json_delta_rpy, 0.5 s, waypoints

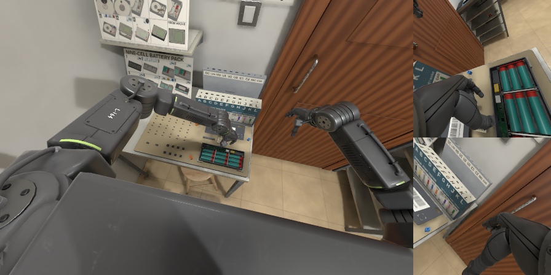R 526 -264 215, 0 0 -100, 99 14 0, 81, tips 13 -10 103, 18 89 104, 3 89 105, -11 90 102, -24 88 86. L 457 -19 66, -13 23 -97, -47 84 26, 27, tips 13 -12 105, 13 -67 105, 5 -36 62, -8 -34 55, -18 -32 50. Base. Head 12 60. Camera 119 12 696, 49 11 -87, 21 -98 0

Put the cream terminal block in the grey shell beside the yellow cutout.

{"right": {"position": {"x": -0.1, "y": 0.2, "z": 0.1}, "rotation": {"roll": -0.1, "pitch": 0.0, "yaw": 0.0}}, "left": {"position": {"x": 32.5, "y": 38.0, "z": -1.4}, "rotation": {"roll": -10.8, "pitch": -6.3, "yaw": 51.5}, "thumb": {"thumb_x": 0.1, "thumb_y": -0.1, "thumb_z": 0.0}, "index": {"index_x": 0.0, "index_y": 0.8, "index_z": -0.1}, "middle": {"middle_x": 0.0, "middle_y": 0.1, "middle_z": 0.0}, "ring": {"ring_x": -0.1, "ring_y": 0.2, "ring_z": -0.4}, "little": {"little_x": 0.4, "little_y": 0.0, "little_z": -0.7}}}
